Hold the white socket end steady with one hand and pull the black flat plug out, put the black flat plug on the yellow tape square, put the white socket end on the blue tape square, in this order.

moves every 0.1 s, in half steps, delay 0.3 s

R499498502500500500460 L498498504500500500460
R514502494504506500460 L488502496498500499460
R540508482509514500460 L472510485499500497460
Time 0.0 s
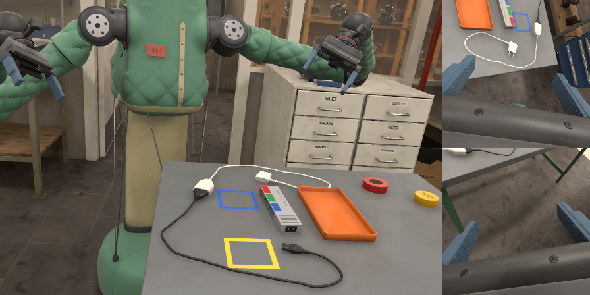C520 R397555470557555439458456421110e296610563 L570541509451566443413464533110e641551650

R566516471516520499460 L456518475497498496477
R584522464521526499467e574504394 L448524469497498496500
R591522463521528499500e598512388 L443526466496498495500
R594522465522530500500e615516390 L435528465496498495500
R592522466523532498500 L432528465496498494500
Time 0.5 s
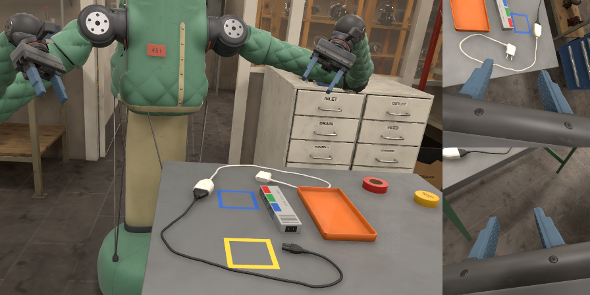C520 R408558465551560438449463422040e300609553 L564544506453566442412465532063e640556643

R592520469523530498500e600490405 L435528465496498494500
R590522469523530498500e564454405 L435528465494498495500
R584522471522530500500e544428406 L433530464494498495500
R580524471522532500500e541422411 L433530464495498493500
R579524473523530498500e546422418 L434530462496498494500
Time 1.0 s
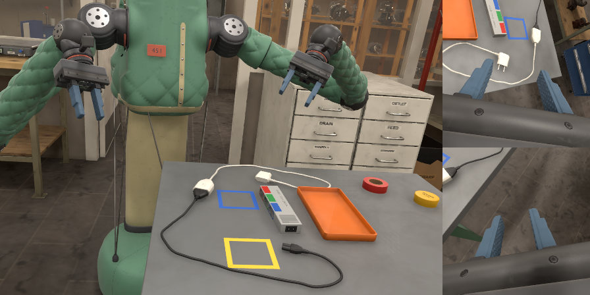C520 R432564455534572440429479433037e326610526 L548553496457567439410471532063e635569625

R578524475526530498500e551422423 L437532461496498495500
R577524477526530498500e553422428 L439532462494498495500
R574524477523530498500e558428435 L438532464495498493500
R570524482523530498500e562438444 L438530464495498493500
R567524483523530498500e566444450 L437532461495498493500
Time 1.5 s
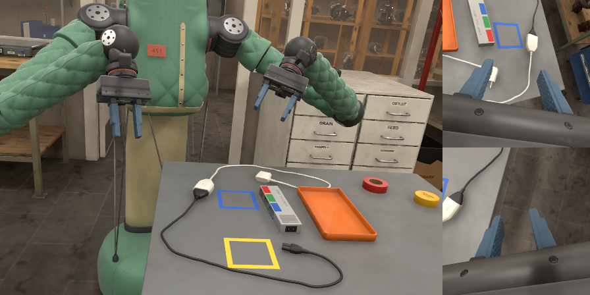C520 R454571447519584450412491453037e337591503 L532562485461566436408477532063e627582607

R568522485523530498500e568444454 L438534459495496493500
R563522487523530498500e565448461 L440534460495496493500
R561524491524530497500e563448465 L439536462495498493500
R557524493524530497500e558448469 L441536461493498492500
R552524495523532498500e557450473 L444538460493498492500
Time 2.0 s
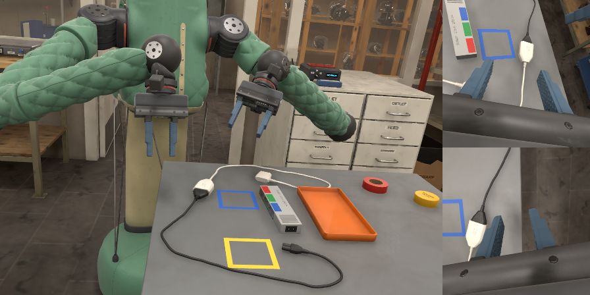C520 R473579442507593464402499478037e353573488 L516571475467565432406484530063e616592591

R545524500523530498500e554460478 L449536463493496492500
R538526504523530498500e549468483 L455536466495496493500
R530522507523528498500e544484489 L460532468495498493500
R520518508519524498500 L469528473495498493500
R512514513516520499500 L480524478493498492500
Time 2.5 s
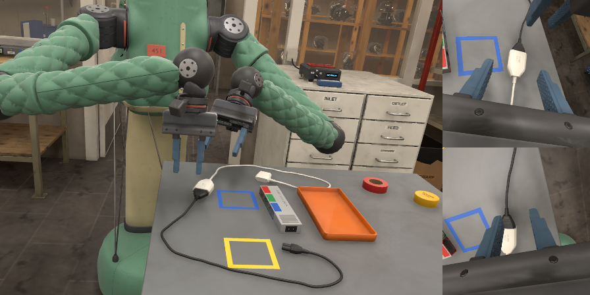C520 R487586440501599484400502506037e366560480 L502582464473564428405492529063e603600579

R505510512512518499500e516504499 L488520485495498493500
R503504508509512500500e510496498 L493512492496498494500
L496504498
R498498504
hold
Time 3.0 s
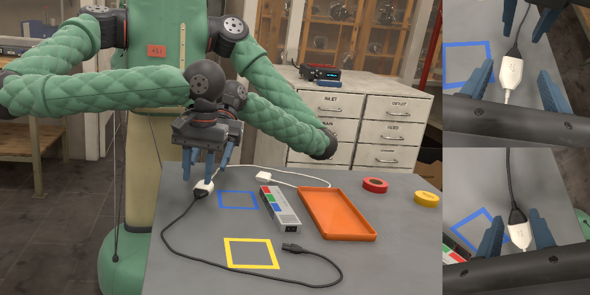C520 R492591442500600499403500526037e373558479 L496589458478562424404499527063e596605574

hold
hold
hold
R496494503 L496494503
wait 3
R502516505 L499514488
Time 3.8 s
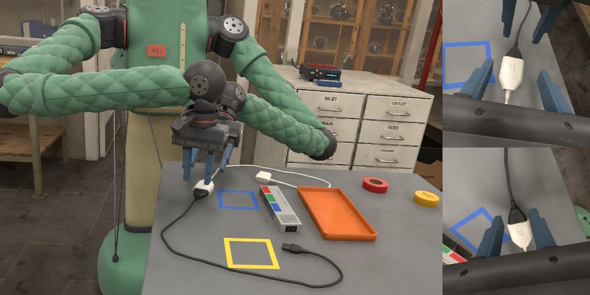C520 R492591442500600500404500527037e373558478 L496589458479562424404500527063e595605574

R507534508 L498532477
R506544510 L498542474
R505538507498500499500 L496538478
R503530508 L496528487
R500520509 L497520492
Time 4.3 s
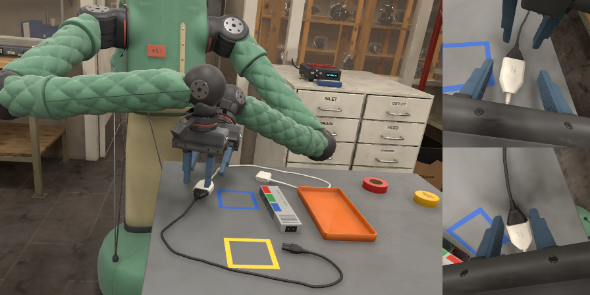C520 R492594443500600500404500526037e373559479 L496592455479562424404500527063e594606574

R499510506 L499512497
hold
hold
hold
R502496505 L499496502500498500460
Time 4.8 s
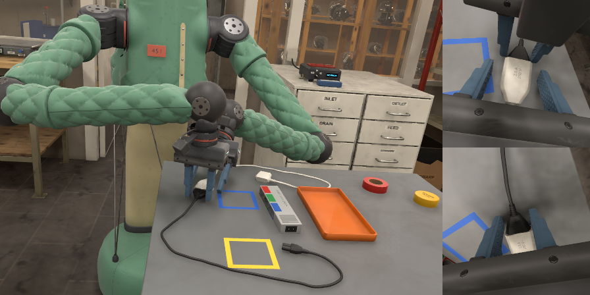C520 R493602444500600500404500527037e373563480 L495600451479562424404500527063e592609575

R502496510 L498496504500498500460
R502496514 L496496503500500500460
R502496514
hold
R500498504
L499498502500500500460
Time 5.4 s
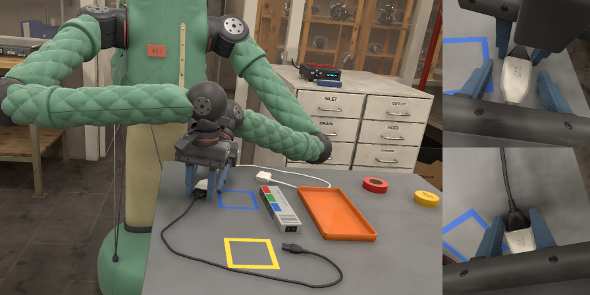C520 R494602446500600500404500526037e373563480 L495600452479562424404500527063e592610575

L499498502500500500490
L499498502500500500490
L499498502500500500490
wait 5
R500496504
R499496506
hold
hold
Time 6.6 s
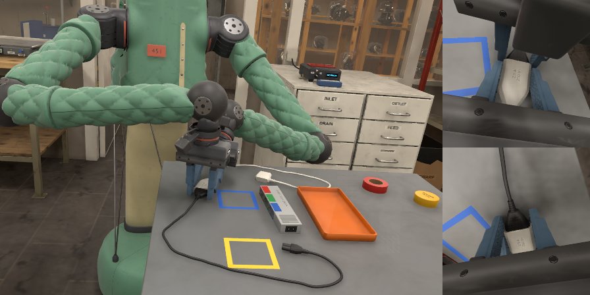C520 R494602446500600500404500527037e373563480 L495600452479562424404500527039e592609575

hold
R500496504501500498480
hold
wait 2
R498498504
hold
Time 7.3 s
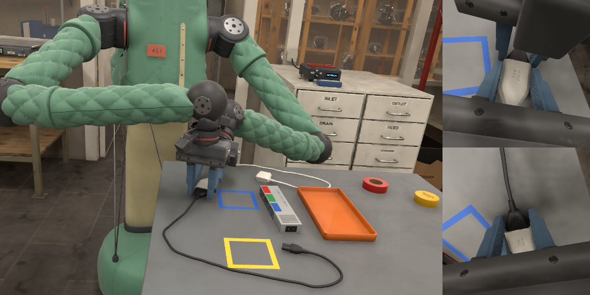C520 R494602447501600499404501527034e373564480 L495600452479562424404500527039e592609575

R497498501
R496498498
R495498493
R494496486
R491496478
R490496468
R487496464
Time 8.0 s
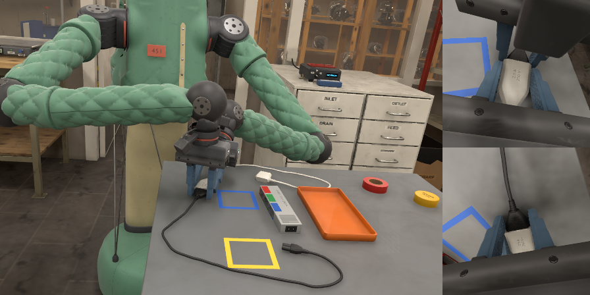C520 R494602446501600500404501527034e373564480 L495600451479561424404500527039e592609575

R487496464
R490496468
R492496476
hold
hold
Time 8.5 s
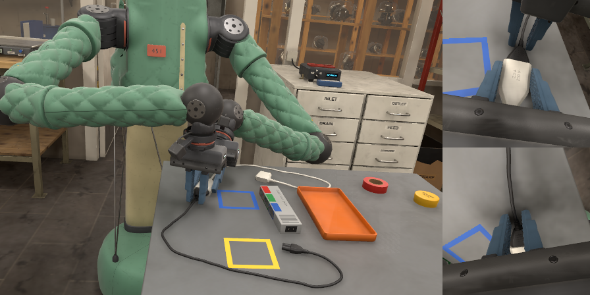C520 R491602438501600500404500527017e373562480 L495600452479562424404500527039e592609575

hold
R499496502500500500520
L499496502
hold
hold
R499498506
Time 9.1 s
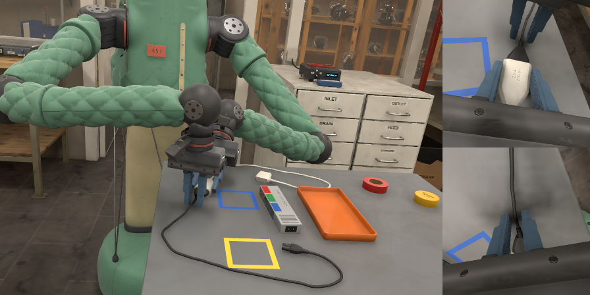C520 R491602436501600500404501527017e373562480 L495600452479562424404500527039e592609575

R503498517
R505498530
R508498538
R509498539
R510498534
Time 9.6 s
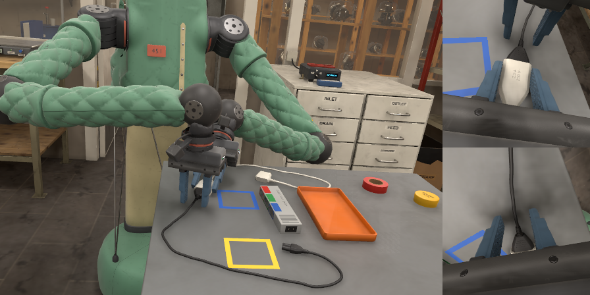C520 R491602437501600500404501527037e373562480 L495600452479562424404500527039e592609575

R506496528
R503498520
R502498514
hold
hold
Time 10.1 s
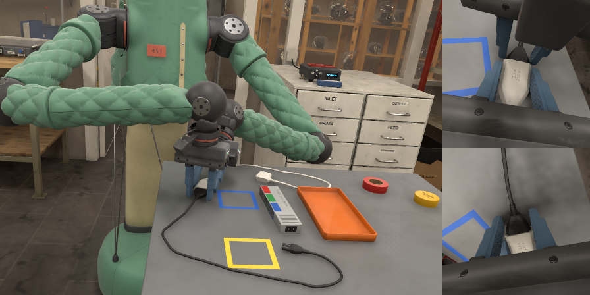C520 R494602445501600500404501527037e373563480 L495600452479562424404500527039e592609575

L498498499
hold
R500496504500500500480
hold
hold
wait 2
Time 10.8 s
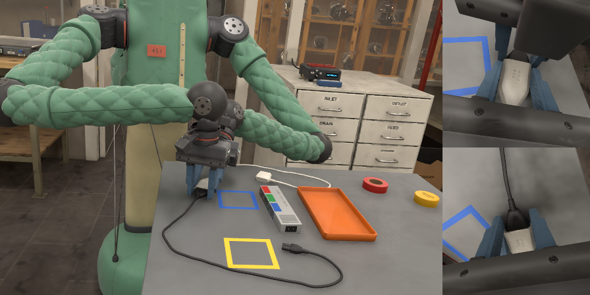C520 R494602447500600500404500527037e373564480 L495600452479562424404500527039e592609575

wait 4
R499496502
R498496499
R496496498
R497496496
R497496496
R496496494
R496496494
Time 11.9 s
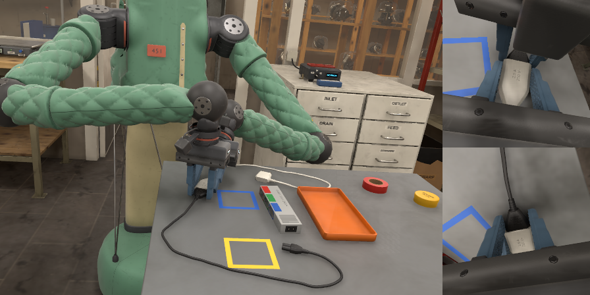C520 R494602446500600500404500527034e373564480 L495600452479562424404500527039e592609575

R495496493
R496496491
R494496490
hold
hold
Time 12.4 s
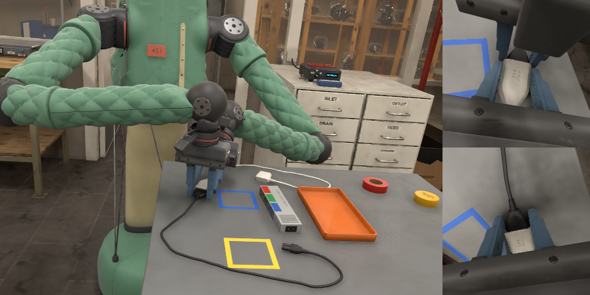C520 R494602446501600501404500526034e373564480 L495600451479561424404500527039e592610575

R496496491
R495496488
R493496487
R493496487
hold
hold
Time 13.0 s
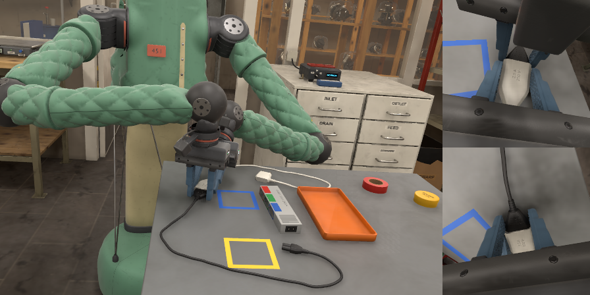C520 R494602445501600501404500526034e373563480 L495600451479561424404500527039e592610575

hold
hold
R497496501499500502507
R498498504
R500498509
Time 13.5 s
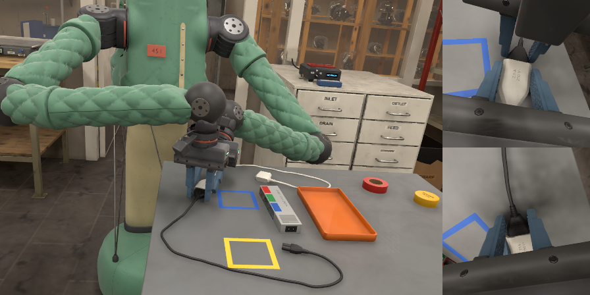C520 R493602444501600500404500527030e373563480 L495600451479561424404500527039e592610575

R503498517
R504498518
R503498515
R500498509
hold
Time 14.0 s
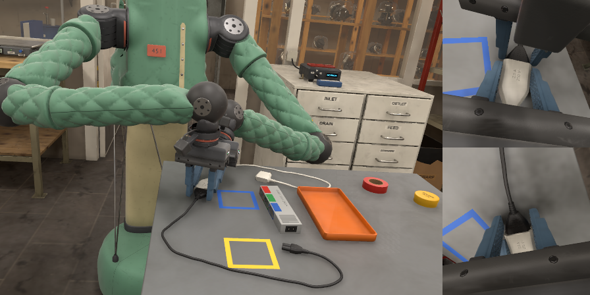C520 R494602446500600500404500527038e373563480 L495600452479562424404500527039e592609575

hold
R500498504501500498479
hold
hold
hold
hold
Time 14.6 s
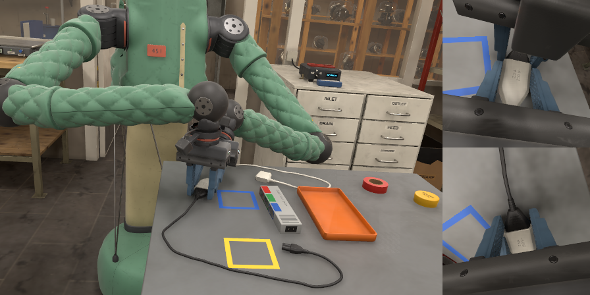C520 R494602447500600500404500527038e373564480 L495600452479562424404500527039e592609575

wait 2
R498496504500500500500
R499496502
R496498498
R496498494
R495496488
R494496486
R493496483
R492496480
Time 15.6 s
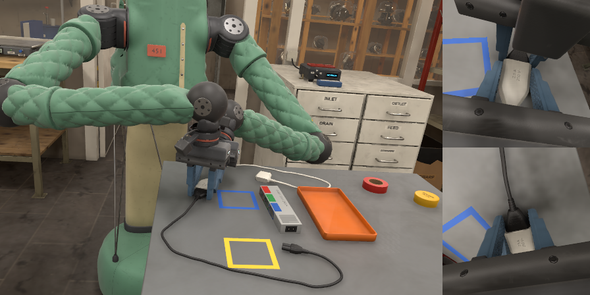C520 R494602446500600500404500527034e373564480 L495600451479561424404500527039e592609575

R491496478
R491498482
hold
hold
R499496502
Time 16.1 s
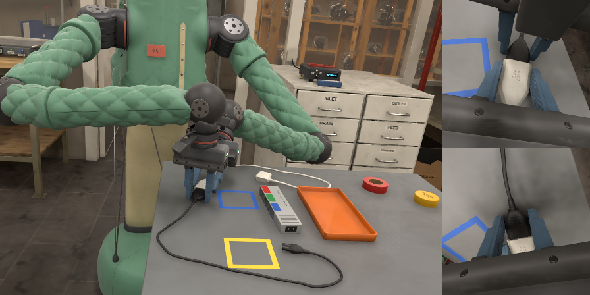C520 R493602442500600500404500527034e373563480 L495600451479562424404500527039e592610575

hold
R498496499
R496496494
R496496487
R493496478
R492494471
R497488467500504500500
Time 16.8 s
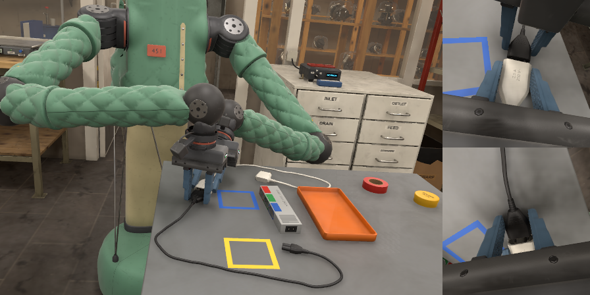C520 R492602441500600500404500527034e373563480 L495600452479562424404500527039e592609575

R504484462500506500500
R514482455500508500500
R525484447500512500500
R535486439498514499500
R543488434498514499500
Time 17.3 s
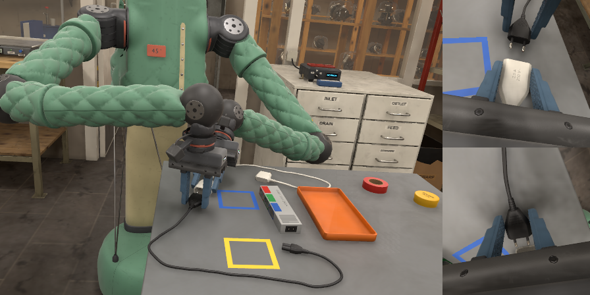C520 R492601433500600500404500529035e375561479 L495600452479562424404500527039e592609575

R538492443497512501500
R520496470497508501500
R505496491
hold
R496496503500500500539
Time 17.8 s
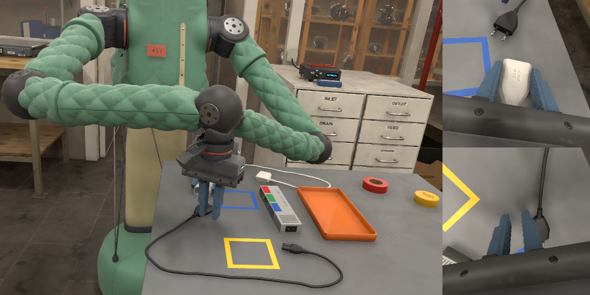C520 R500598417500600501408500539017e389556477 L495600452479562424404500527039e592609575

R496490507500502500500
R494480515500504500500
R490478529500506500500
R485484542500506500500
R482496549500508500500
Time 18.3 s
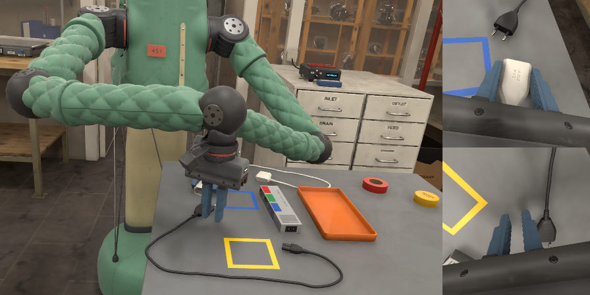C520 R501598416499600500409499541020e390555477 L496600452479562424404500527039e592609575

R483506547501508498500
R486516540501508498500
R489524530500506500500
R494526520500506500500
R497520510 L499496502
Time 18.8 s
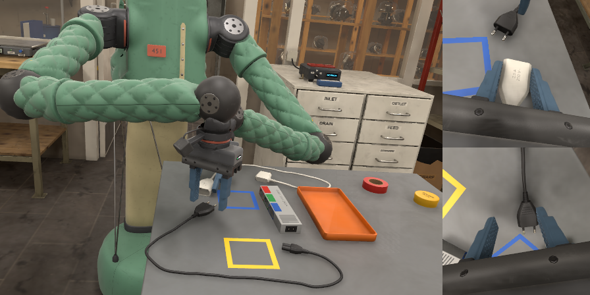C520 R498596426500600500411500547056e383557477 L495600452479562424404500527039e592609575

R497512505
R496504503
hold
hold
R499498502500500500460
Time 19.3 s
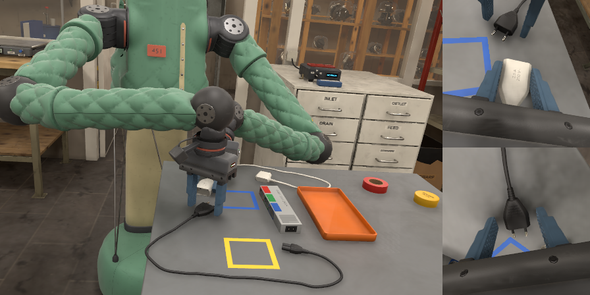C520 R497602430500600500413500550056e380561479 L496600452479562424404500527039e592609575

R499498502500500500460
R499496502500500500460
R499496502500500500460
R499496502500500500466
hold
hold
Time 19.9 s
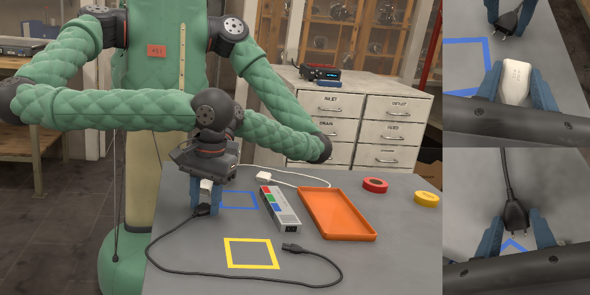C520 R497602430500600500413500550034e380562479 L496600452479562424404500527039e592609575

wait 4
R503492495500502500500
R512484481500504500500
R524480467500504500500
R532480456498504499500
R536484447498506499500
R543486439498508499500
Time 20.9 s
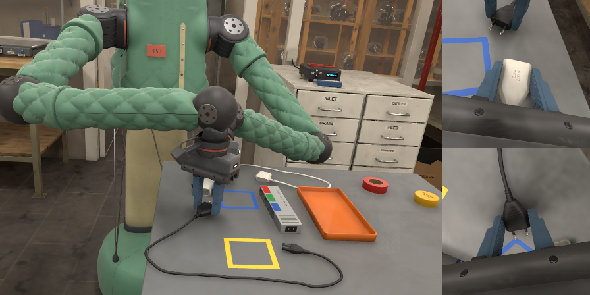C520 R499601427500600500414500552034e382561478 L496600452479562424404500527039e592609575

R544492435498508499500
R545494433498508499500
R543500439498506499500
R536502447498506499500
R528504454
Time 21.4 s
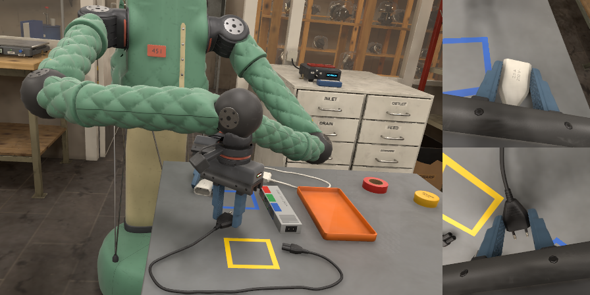C520 R509598412500600501418500557034e398555477 L496600452479562424404500527039e592609575

R522508462498504499500
R516510472497504501500
R511510483
R505506491498502499500
hold
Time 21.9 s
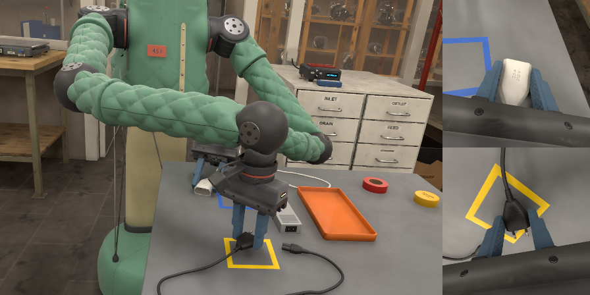C520 R518600399500600501420500560034e417550478 L496600452479562424404500527039e592609575

hold
R498496504500500500520
R498498504
hold
hold
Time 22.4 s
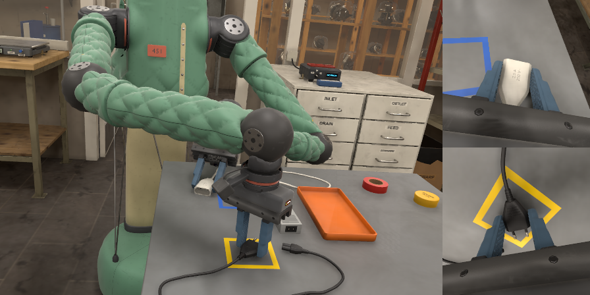C520 R519602397500600500421500561034e421549479 L496600452479562424404500527039e592609575

hold
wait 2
R496486503497500501500 L504490497
R496470503496500503500 L515476492
R495450504493500505500 L532470485
R496438507490500506500 L544472480
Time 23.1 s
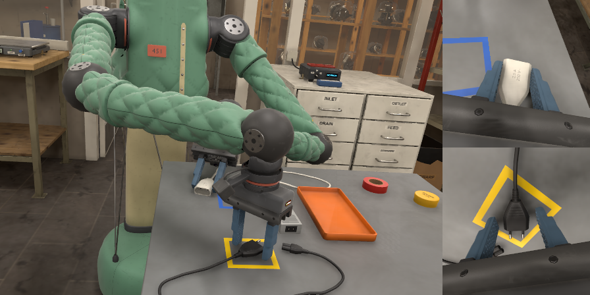C520 R519602397500600500421500561054e421549479 L496600452479562424404500527039e592609575

R495432511489500508500 L550484476
R493432514489500508500 L554494474
R492440516492500507500 L549506475
R492454516493500505500 L536514482
R495468511 L523520489
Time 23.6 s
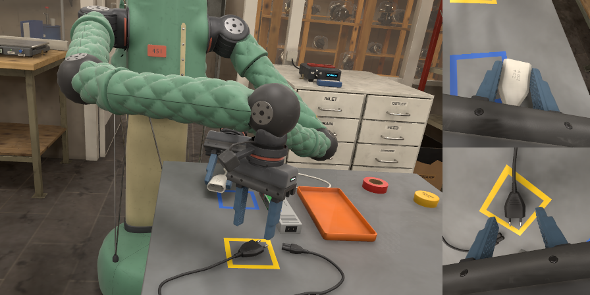C520 R519591398495600493421500561054e419543478 L504595447479562424404500527039e596605575

L514518494
R496494503 L505512498
hold
hold
hold
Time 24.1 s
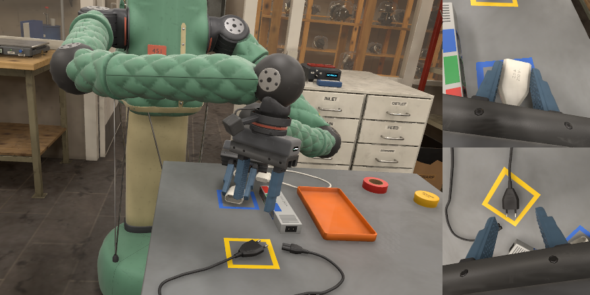C520 R518581401491599488421500561054e416539476 L514599442479562424404500527039e600604578

hold
hold
hold
hold
L496496500500500500519
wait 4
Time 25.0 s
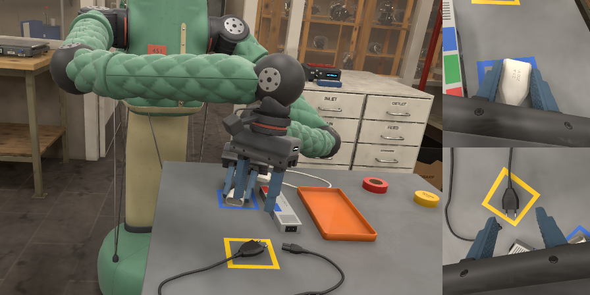C520 R518581401491599488421500561054e416539476 L514600442479562424404500527039e599604578

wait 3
L498494504
L498478504
L499458506
L497440514
L499432524e514472487
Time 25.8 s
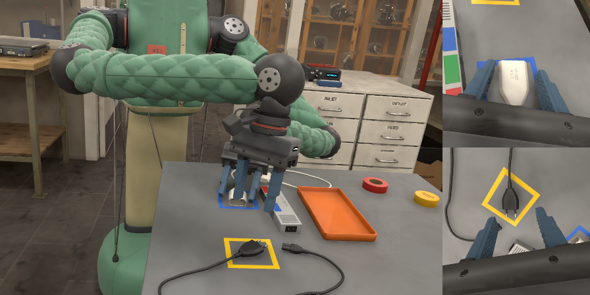C520 R518581401491599488421500561054e416539476 L514600442479562424404500527058e599604578

L502430530
L502436535
L502450535
L500464527
L499480515
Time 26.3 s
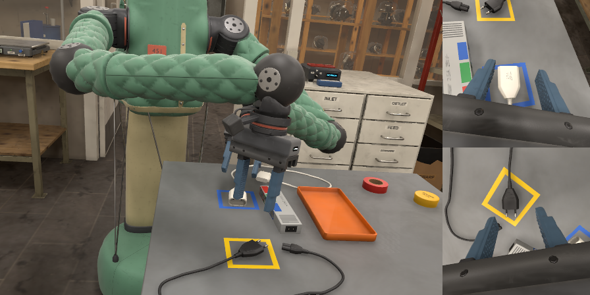C520 R518581401491599488421500561054e416538476 L515585447479562424404500527058e603598576

hold
L497498501
hold
hold
hold
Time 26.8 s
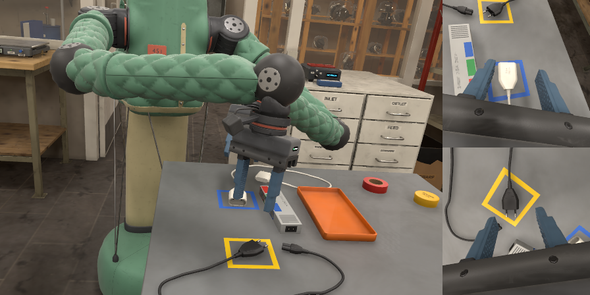C520 R518581400491599488421500561054e416539476 L515579452479562424404500527058e605595577

hold
hold
hold
hold
hold
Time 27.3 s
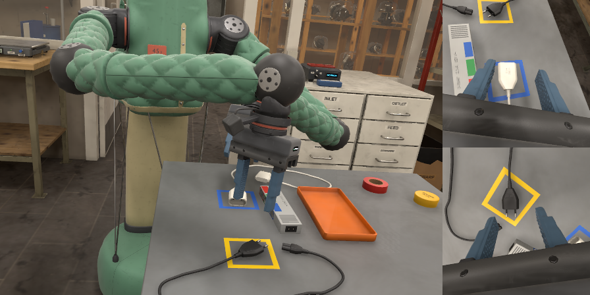C520 R518581401491599488421500561054e416539476 L515579452479562424404500527058e605595577

done
